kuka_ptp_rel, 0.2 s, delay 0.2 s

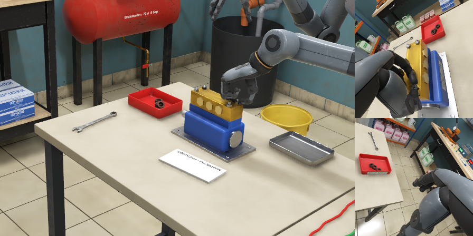R joints 9 10 -18 135 -1 -106 22, 480 -174 263, 0 0 -100, 100 0 0, 96, tips 17 -13 122, 29 106 123, 6 107 125, -18 107 121. L joints -4 65 -21 129 39 -54 27, 480 258 141, -1 -1 -100, -94 35 1, 2, tips 17 -31 108, 25 -56 110, 6 -44 73, -13 -41 65. Torso joints 738. Base. Camera 634 1745 787, 0 -90 -43, -100 -3 5

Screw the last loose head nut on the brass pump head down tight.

L: PTP_REL {A1 0.37, A2 1.17, A3 0.07, A4 -0.25, A5 2.74, A6 1.29, A7 -2.86}
L: GRIP(0.0)
L: SET_thumb({thumb_x 0.0, thumb_y 1.9, thumb_z 1.1})
L: SET_index({index_x 0.0, index_y -2.1, index_z 1.0})
L: SET_middle({middle_x 0.0, middle_y 0.0, middle_z -1.6})
L: SET_ring({ring_x 0.0, ring_y 0.0, ring_z -1.6})
